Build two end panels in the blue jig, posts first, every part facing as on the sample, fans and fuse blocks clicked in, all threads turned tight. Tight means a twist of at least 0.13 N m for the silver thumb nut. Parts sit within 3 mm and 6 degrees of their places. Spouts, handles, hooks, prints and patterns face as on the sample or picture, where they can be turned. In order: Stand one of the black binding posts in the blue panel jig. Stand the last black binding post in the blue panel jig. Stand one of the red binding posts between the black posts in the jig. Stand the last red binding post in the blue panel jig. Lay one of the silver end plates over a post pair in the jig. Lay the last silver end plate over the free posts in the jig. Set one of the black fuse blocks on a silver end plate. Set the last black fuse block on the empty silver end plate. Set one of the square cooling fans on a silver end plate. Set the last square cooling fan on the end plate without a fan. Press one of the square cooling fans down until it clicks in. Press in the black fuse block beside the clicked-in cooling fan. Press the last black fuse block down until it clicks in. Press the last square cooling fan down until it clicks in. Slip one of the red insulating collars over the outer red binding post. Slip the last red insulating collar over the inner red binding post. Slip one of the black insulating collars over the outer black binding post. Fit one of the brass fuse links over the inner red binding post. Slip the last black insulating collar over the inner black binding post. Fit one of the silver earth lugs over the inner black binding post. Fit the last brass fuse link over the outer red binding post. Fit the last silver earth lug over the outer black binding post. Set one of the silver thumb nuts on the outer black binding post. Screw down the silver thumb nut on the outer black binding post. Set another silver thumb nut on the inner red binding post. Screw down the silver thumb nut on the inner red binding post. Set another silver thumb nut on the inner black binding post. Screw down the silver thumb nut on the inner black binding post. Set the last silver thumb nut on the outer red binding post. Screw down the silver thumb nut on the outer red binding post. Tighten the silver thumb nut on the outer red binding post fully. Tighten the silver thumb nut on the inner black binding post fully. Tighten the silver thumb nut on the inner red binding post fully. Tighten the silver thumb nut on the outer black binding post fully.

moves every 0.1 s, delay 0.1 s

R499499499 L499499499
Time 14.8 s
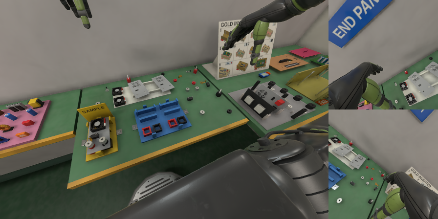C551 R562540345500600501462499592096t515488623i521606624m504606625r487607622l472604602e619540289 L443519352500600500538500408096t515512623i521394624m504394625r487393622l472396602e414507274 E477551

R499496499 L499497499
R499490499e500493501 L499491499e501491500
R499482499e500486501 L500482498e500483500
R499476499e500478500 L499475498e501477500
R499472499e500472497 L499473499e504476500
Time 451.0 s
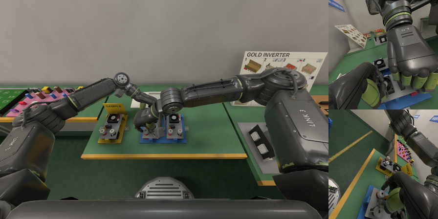C549 R478607313500600501401500511014t513526624i516568625m506543567r490540562l479540556e577548312 L484611332514590460401513495000t518462606i519444608m506456574r490460566l479461560e401572301 E500550

R501499499500463500500r500500502l500500502
R501499498500461500500i500499500r500500502
R500500498500460500500m500501502r500500502l500500502
R500499499500464501500r500500502
R500499499500478501500 Lt496505503
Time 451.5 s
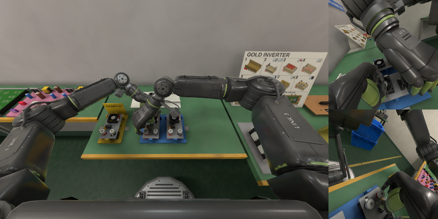C549 R478607313500600501416500445014t515526624i515567625m507543574r490540565l478540558e571555314 L484611332514590460401513495000t518462606i519444608m506456574r490460566l479461560e401572301 E500550

Rl501500501
hold
hold
Rt500507500i500493500
Rt500503499i500496499
Rt500500501i500499500
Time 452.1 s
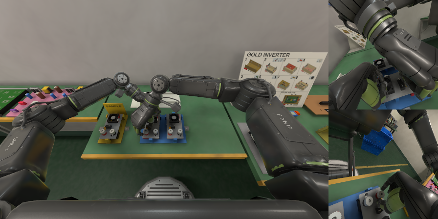C549 R478607313499600501424500435010t515529624i515564625m507544574r490540566l479539559e567557314 L484611332514590460401513495000t518462606i519444608m506456574r490460566l479461560e401572301 E500550

Rt500498500i500496500
Ri500497501
Ri500496500
Rt501507499i501494498m500500499 Lt496504502
Rt502518495i503484494m500500497r500501498l500500498
Rt502525491i504477490r500500497
Rt502523492m500500497l501500497
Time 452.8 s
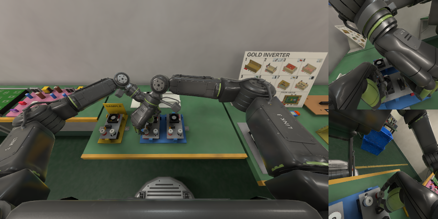C549 R478607313499600501424500436007t515530624i516560625m507544573r490540565l479539559e567557314 L484611332514590460401513495000t517462605i519444608m506456574r490460566l479461560e401572301 E500550

Rm500500497r500500497
Rt502520493i504479491m500500497r500500497l501501498 Lt496504503
Rt502523492i504477490m500500497l500500498
Rt502526490i505474488m500500497r500500497l500500498
Rm500500497l500500498
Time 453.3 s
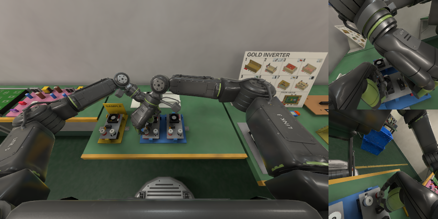C549 R478607313499600501423500436006t515532624i520560625m507544568r490540561l479540555e567557314 L484611332514590460401513495000t517462605i519444608m506456574r490460566l479461560e401572300 E500550

R502499498500501500500t505526490m500500497r500501497l500501498
R502499500500507500500t506521493i502479491m500500497l500501498e504493500
R501499501500512500500t506513496i501487495m500500497r500501498l500501498
R501499500500514500500t507511497i501489496
R502499500500515500500t507513496i500487495m500501498r499501499l500501499
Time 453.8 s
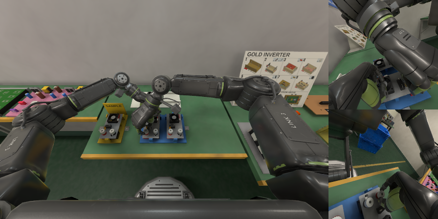C549 R478607313499600501418500443005t512532624i518560625m507544564r490541558l479541552e570555314 L484611332514590460401513495000t517462605i519444608m506456574r490460566l479461560e401572301 E500550

R501499500501515500500l500501499
R501499500501514500500t508516495i502484494r499501499
R501499500500514500500t508519494i502481493r500501499
R501499500500515500500t508521492i502478491
R501499500500515500500t509524491i503476489 Lt496504504
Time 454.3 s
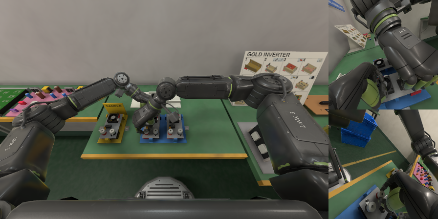C549 R478607313500600501406500466006t512532623i517560625m507545562r490542556l478542551e574552313 L484611332514590460401513495000t517462605i519444608m506456574r490460566l479461560e401572301 E500550

R501499501500515501500t509526490i505475489r500501500
R501499501500515501500
R501499500500514500500e502486499
R501499500500514500500t510526490
R501499500501515500500
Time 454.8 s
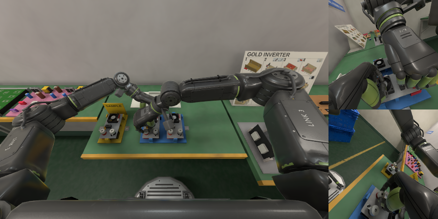C549 R478607313499600500400499492006t512532624i516559625m507545562r490543556l478542551e577547312 L484611332514590460401513495000t517462606i519444608m506456574r490460566l479461560e401572301 E500550

R501499500501515500500
R501499501500513500500
R501499501500508500500
Rt511527489i504477490
Lt497504503
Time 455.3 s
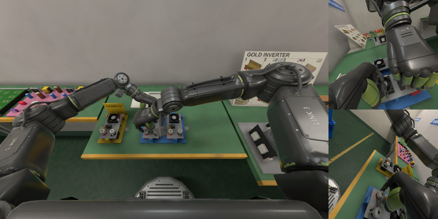C549 R478607313499600501401499515006t512532624i516559625m507545562r490543556l478542551e577544312 L484611332514590460401513495000t517462606i519444608m506456574r490460566l479461560e401572301 E500550

hold
R501499499500502500500t511526489i502475488
R501499499500508500500
R501499499500513500500
R501499499500515500500t512526489i502476489 Lt496504503
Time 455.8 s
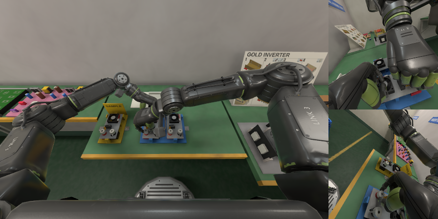C549 R478607313499600501402499522005t513532623i518559625m507545562r490543556l478542551e577544312 L484611332514590460401513495000t518462606i519444608m506456574r490460566l479461560e401572301 E500550

R501499499500514500500
R501499499500509500500
Rt514526489
hold
hold
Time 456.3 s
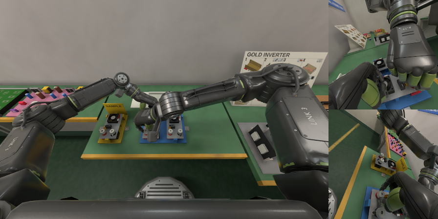C549 R478607313499600501407499537005t512532623i519559625m507545562r490543556l478542551e576545312 L484611332514590460401513495000t518462606i519444608m506456574r490460566l479461560e401572300 E500550

R501499499500506500500t516527489i502475489
R501499500500512500500
R501499500500515500500i502476489e495500502
R501499500500514500500i504477490
R501499500500509500500
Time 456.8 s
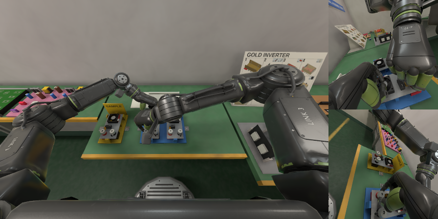C549 R478607313499600501414499551006t514532624i517560625m507545562r490543556l478542551e575546313 L484612332514590460401513495000t517462606i519444608m506456574r490460566l479461560e401572301 E500550

Rt514527488i501474488
Ri498473486 Lt496504503
hold
Rt514527488i501475488
Rt515528488i503476489
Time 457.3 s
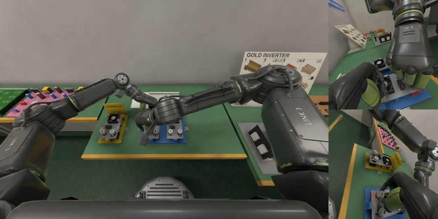C549 R478607313499600501416498555006t514531624i518559625m507545562r490543556l478542551e574546313 L484612332514590460401513495000t518462606i519444608m506456574r490460566l479461560e401572300 E500550

R501499499
R501499498
Ri504478491
hold
Rt506525490i504477490
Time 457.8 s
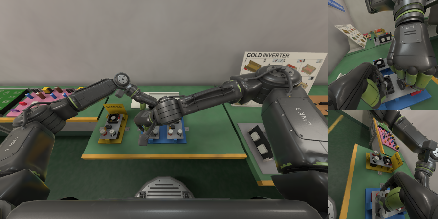C549 R478607313499600501416498555000t527539622i516559625m507545562r490543556l478542551e574546313 L484612332514590460401513495000t518462606i519444608m506456574r490460566l479461560e401572300 E500550

Rt490510496i505475488
Rt491499502i503479491m500500501l500499501
R504498497500498500500t489488506i499491496m500499505r500500503l501498502
R504499498500497499500t489475509i499506500m500498506r500498505l501499505
R504499499500496499500t489472509i499511501m500499508r500497508l501498505 Lt496506503
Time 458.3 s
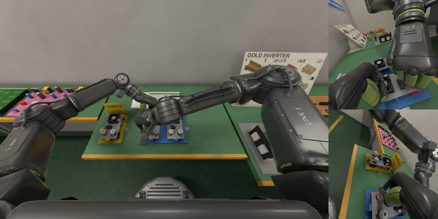C549 R478607313499600501416498554000t526555615i516556624m507544565r490543558l478541552e574547313 L484612332514590460401513495000t518461605i519444608m506456574r490460566l479461560e402572300 E500550

R505500499500489499500t488469509i499512501
R506503500500478499500t487467508i499507501r500499505l500500502e508485496
R507504501500469499500t486464507m499500502r500500502l500500502e507483496
R507504502500466499500t486460507m499500502r500500502e504493498
R507504504501467499500t485456507l500500502e503504500
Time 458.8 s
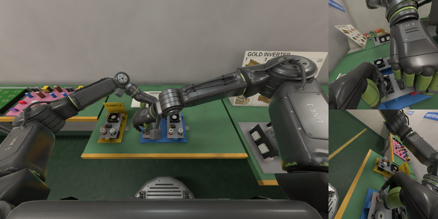C549 R477605312499600501402498520000t520547618i515568625m506544572r490540565l478540558e576540313 L485611332514590460401513495000t517462605i519444608m506456574r490460566l479461560e402572301 E500550

R508506505501467499500t485456506m500500502e500524502
R506508503500464498500t487461503e495546504
R507509504500458498500t488461503l501499501e486553504
R503507502499459501500t498491500e481540503 Lt498504503
R500499500500475501500t507517501e485515502 Lt497503503
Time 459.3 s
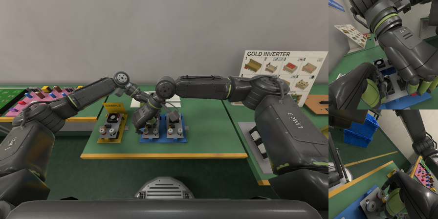C549 R478606313500600501411500454038t506503624i515568625m506543574r490540566l479539560e573554313 L484610332514590460401513495000t518464605i519444608m506456574r490460566l479461560e401572301 E500550

Rt508523501
Rt507518500
Rt504514499 Lt496503503
Rt502505499
hold
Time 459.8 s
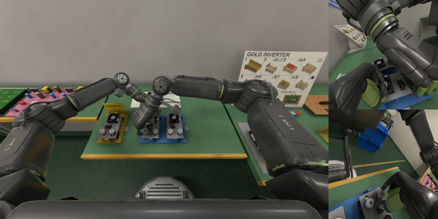C549 R478607312500600501418500442014t515527625i515568625m506543574r490540567l479539560e569558314 L484611332514590460401513495000t518463605i519444608m506456574r490460566l479461560e401572301 E500550

R500499500t499499500 Lt497502502
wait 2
R501499500 Lt496502503
hold
Rt500503500i500498500
Rt500505500i501490500 Lt496503503
Rt500505500i500495500
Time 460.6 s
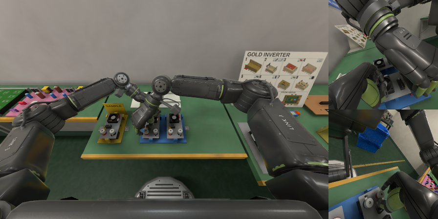C549 R478606313500600501418500442012t515528625i515567625m506543574r490540567l479539560e569558314 L484611332514590460401513495000t517462605i519444608m506456574r490460566l479461560e401572300 E500550

Rt500502500i500494500
Rt501507498i501494498r500500499l500500499
Rt502517494i503483494m500500497r500500497l500500498
Rt503527489i505474488l501500497
Rt503528489i505474488m500500497r500500497
Ri505474488m500500497r500500497l501501497
Rm500500497r500500497
Rm500500497r500500497l500500498
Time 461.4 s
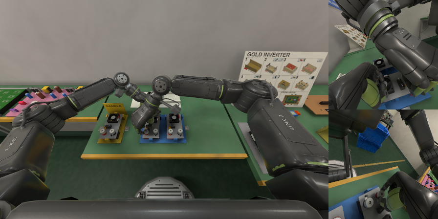C549 R478607313500600501418500442005t515532624i516560625m506544570r490540562l479539556e569558314 L484611332514590460401513495000t517462605i519444608m506456574r490460566l479461560e401572300 E500550

Rm500500497r500500497l500500498
hold
Rm500500497r500501497l500501498
hold
Rm500500497l500501498
hold
Rm500501498r499501499l500501499
Lt496504503
R501499499500502500500
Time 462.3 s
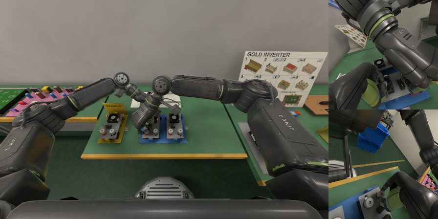C549 R478607313500600501418500442005t515532624i516560625m507545563r490541557l478541551e569558314 L484611332514590460401513495000t517462605i519444608m506456574r490460566l479461560e401572300 E500550

R502499499500507500500r500502499
R502499499500512500500
R501499499500515500500
R501499499500515501500
R501498500500515501500
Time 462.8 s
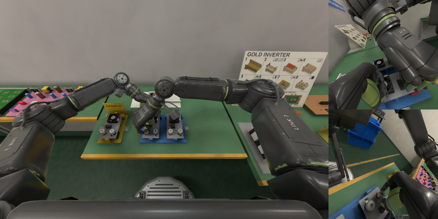C549 R478607313500600501409500458005t512532624i516560625m507545563r490543556l478541551e572557313 L484611332514590460401513495000t517462605i519444608m506456574r490460566l479461560e401572300 E500550

R501498500500515500500e507489499
R501499500500515500500
R501499501500515500500t510527489
R501498501500515500500
R501498501501515500500
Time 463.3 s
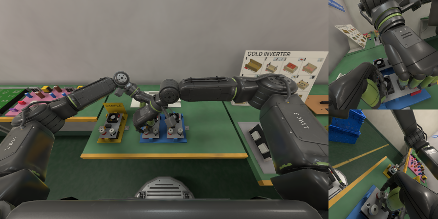C549 R478606313500600500401500484005t509533623i516560625m507545563r490543556l478541551e576553313 L484610332514590460401513495000t517462605i519444608m506456574r490460566l479461560e401572301 E500550

R501498501501516501500
R501498501501516501500t514527489i504475489
R501498502500515500500
R501498502500515500500t517527489
R502498501501516500500
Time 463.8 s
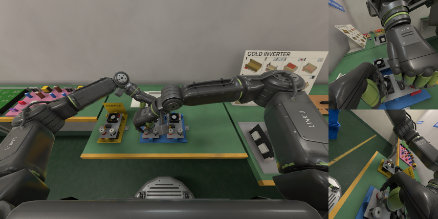C549 R478606313499600500401499511004t506533623i518558625m507545563r490543556l478541551e578549312 L484610332514590460401513495000t517462605i519444608m506456574r490460566l479461560e401572301 E500550

R502498501501514500500t519528489
R502498502500509500500 Lt497503504
Rt522528489
Lt497504504
R502499501501501499500t523528488
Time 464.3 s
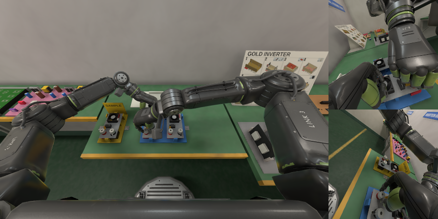C549 R478606313498600500404498527003t505534623i519558625m507545563r490543556l478541551e578549312 L484610332514590460401513495000t518461606i519444608m506456574r490460566l479461560e401572301 E500550

hold
hold
R500498494500497500500t512518494i502484494
R500498494499494500500t502504499i500496499 Lt495504503
R500498495499493500500t499498500i500501500
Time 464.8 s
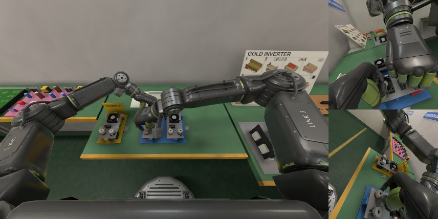C550 R479606314499600502403498525003t512534624i518559625m507545563r490543556l478541551e578549311 L484610331514590460401513495000t519462606i519444608m506456574r490460566l479461560e401571300 E500550

R500497495500493499500t499496500i499503500
R501489496500494499500t501493500i500506500m500500501r500500501l500500501
R502482498500494500500t504494500i499506499m500499505r500497503e502488499
R506482500500487500500t504496500i498505499m500500506r500498506l501498505
R510487500500477499500t503499501i498502500m500500506r500499504l500499503
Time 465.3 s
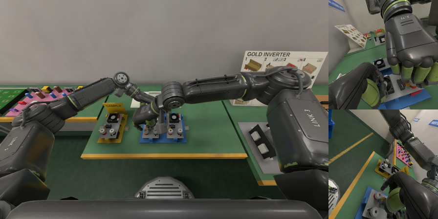C549 R479601313499600502401499513014t512526624i517566625m507544566r490541558l478541552e578547312 L484611332514590460401513495000t517462606i519444608m506456574r490460566l479461560e401572301 E500550

R513493500500471499500m500500506r500500503l501497504
R514496500500469500500m500499504r500500502l501498503
R514498499500467500500t501501500i500499500m500499504 Lt497505502
R513499499500467500500r500500502
R512501499500471500500r500500502l500501501
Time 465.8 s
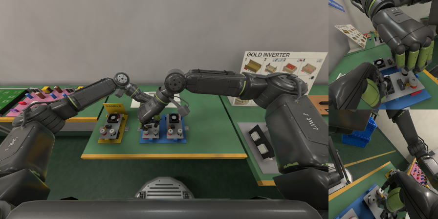C549 R485599313500600501409500459014t515526625i515568625m507543573r490541563l479538558e580551311 L484611332514590460401513495000t518462606i519444608m506456574r490460566l479461560e401572301 E500550

R510504499500476500500r500500502
R507506499500483500500r500500502l500501501
R504507499500491500500l500500501 Lt496504503
R502505500500496500500l500500501
hold
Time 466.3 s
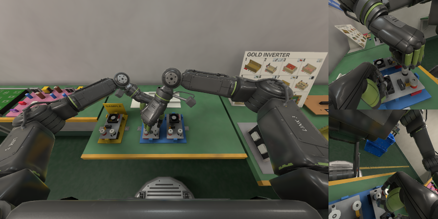C549 R489601312499600501427500432014t515527624i515568625m507543574r490540566l479539559e577557312 L484611332514590460401513495000t518462605i519444608m506456574r490460566l479461560e401572300 E500550

hold
hold
R500505500 Lt497503503
R500510500e500500500
R501511500e499503500
R501509500e499503500
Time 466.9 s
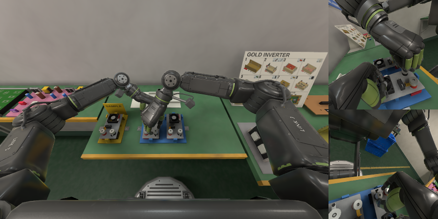C549 R489604312499600501427500431014t515527624i515568625m507543574r490541566l479539559e576557312 L484611332514590460401513495000t518462605i519444608m506456574r490460566l479461560e401572300 E500550

Re499503500
hold
hold
R501500499t500505500i500495500
R501500499500501500500
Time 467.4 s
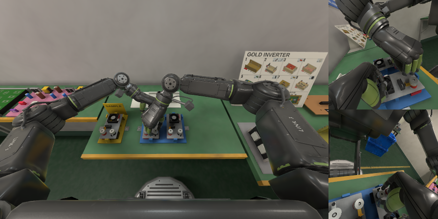C549 R489607313499600501427500431014t515527624i515567625m507543574r490541566l479539559e576558312 L484611332514590460401513495000t518462605i519444608m506456574r490460566l479461560e401572300 E500550

Rt500505500i500495500
R500499500500501500500t500505500i500495500
Rt500499500i500495500
R501499500500503500500t500505498i500495498m500500499
R501500499500515500500t501510497i502491497m500500497r500500497l500501498
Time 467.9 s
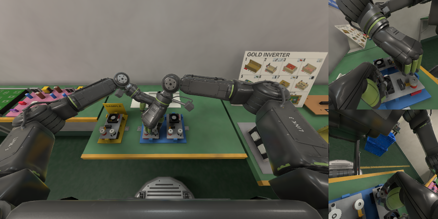C549 R489607313499600501426500433008t515530625i515561626m507543574r490541566l479539559e576558312 L484611332514590460401513495000t518462605i519444608m506456574r490460566l479461560e401572300 E500550

R501500500500529500500t501515496i502489496l501500497
R501499500500535500500m500500497r500500497l501501497
R500499500500535500500i502488496m500500497r500500497l501501497e521486493
R500499499500535500500t502513496m500500497r500500497 Lt496503503
R500499499500536501500m500500497l500500498
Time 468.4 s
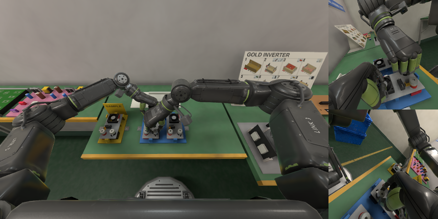C549 R489607313500600501402500480005t515532624i516561625m507544570r490541562l479540556e585555309 L484611332514590460401513495000t518462605i519444608m506456574r490460566l479461560e401572301 E500550

R500499499500536501500i501488496m500500497r500500497l500500498
R500499499500536500500
R500499500500536500500m500500497r500501497l500501498
R500499500500534500500
R500498500500522501500m500500497l500501498
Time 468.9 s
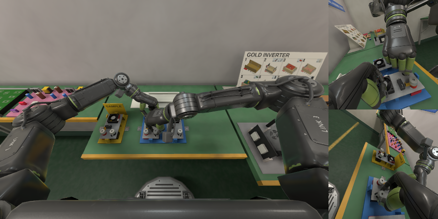C549 R489607313500600501413499549005t514532624i516561625m507544565r490541557l479541552e587552309 L484611332514590460401513495000t517462605i519444608m506456574r490460566l479461560e401572301 E500550

Rt503513496m500501498r499501499
hold
hold
R500499500500499500500t501507498i501494498
R500499500500497500500t499500500i500501500m500499500r501500500
